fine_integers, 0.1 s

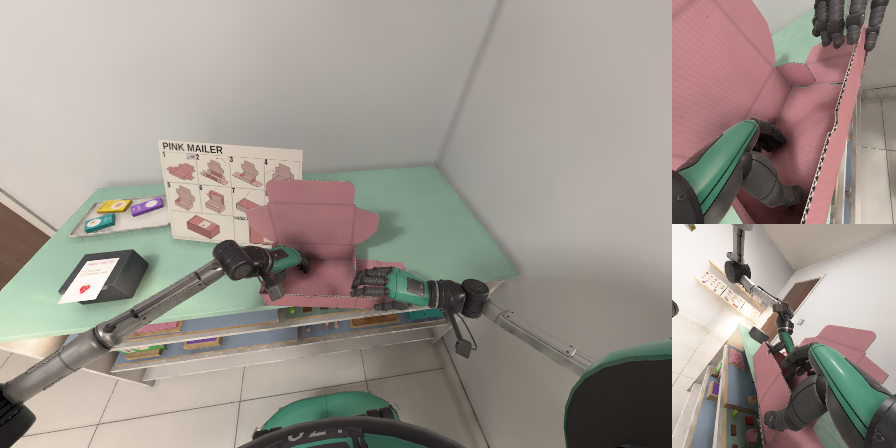R 340 -125 61, 24 66 -72, 23 68 70, 70, tips 15 4 124, 21 90 125, 4 89 125, -12 90 122, -28 91 108. L 444 56 17, 1 0 -100, -65 76 0, 67, tips 15 -6 124, 21 -89 125, 4 -87 125, -12 -90 122, -27 -90 109. Base. Head -8 42. Camera 119 -11 573, 67 -10 -73, -14 -99 1
33969,-12450,6076,4657,27527,11184,7028,1525,415,12446,2074,8959,12545,394,8928,12538,-1246,8994,12168,-2795,9118,10835,44378,5592,1691,-10819,29432,-5,6682,1505,-614,12433,2103,-8870,12518,399,-8722,12478,-1240,-8967,12195,-2729,-9008,10889,0,0,0,-1401,7322

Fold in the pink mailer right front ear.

35685,-12782,6105,4488,27681,11247,7048,1516,420,12447,2067,8976,12548,397,8921,12538,-1244,9008,12169,-2775,9069,10861,44217,5774,893,-10824,29479,88,6833,1503,-544,12444,2105,-8893,12519,397,-8939,12562,-1243,-8984,12195,-2751,-9160,10877,-8,-4,4,-1395,7322
